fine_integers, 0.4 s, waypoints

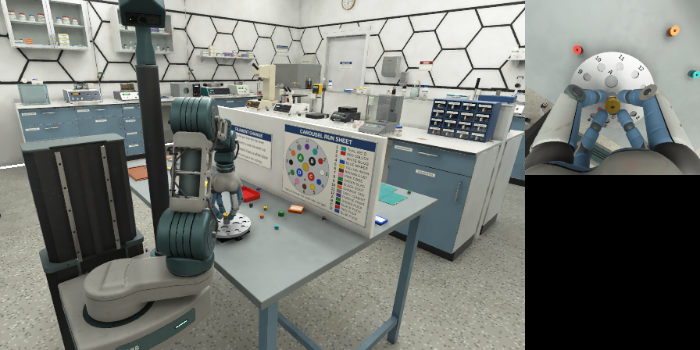R -108 412 922, 0 0 -100, 100 -6 0, 32, tips 0 -25 158, 25 0 157, 0 26 157, -25 0 157. Base. Camera 716 -127 1407, -72 61 -33, 65 76 2
-10788,41222,92241,-22851,-21520,-66,3205,0,-2548,15757,2534,0,15742,0,2557,15744,-2524,0,15699,0,0,0

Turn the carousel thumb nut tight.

-10815,41266,92210,-11057,-29355,-37,3209,0,-2530,15709,2511,0,15705,0,2532,15741,-2536,0,15694,0,0,-1
